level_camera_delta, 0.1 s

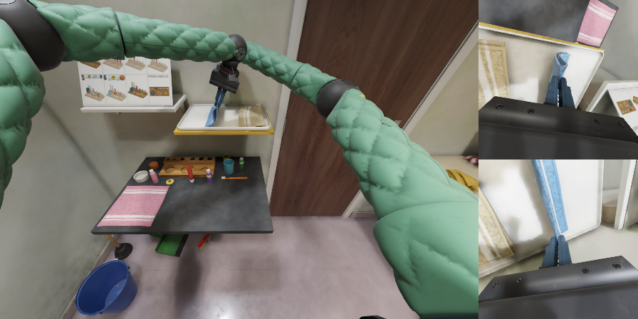R -94 234 878, -37 93 5, -93 -37 -1, 4. L -92 234 694, -37 93 5, -93 -37 -1, 4. Base. Head -9 37. Camera 708, 0 62 79, 100 0 0

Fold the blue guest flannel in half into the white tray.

R517508501500499504496 L517508501500500504496 B500500500
